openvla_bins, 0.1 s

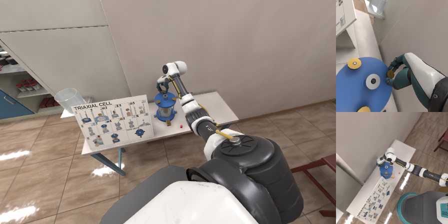R -35 -149 804, 1 63 77, -86 -39 33, 25, tips 16 26 125, 24 67 125, 6 66 125, -10 40 66, -21 39 60. Base. Head -35 50. Camera 714, 0 -64 -77

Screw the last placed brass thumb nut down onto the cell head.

128 128 128 128 149 153 47 129 133 127 128 126 128 128 126 127 128 128 127 128 128 127 128 128 128 128 128
